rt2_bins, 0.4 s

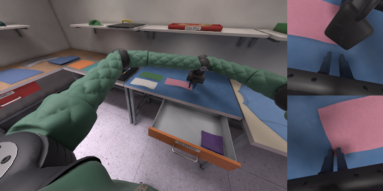R 1001 -67 773, 0 5 -100, 1 100 5, 10. L 867 -61 816, 24 -1 -97, -2 -100 1, 21. Base. Camera 142 34 1266, 69 31 -66, 41 -91 -1

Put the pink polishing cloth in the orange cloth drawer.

0 128 130 128 128 128 128 241 128 128 128 128 128 128 207 128 128 128
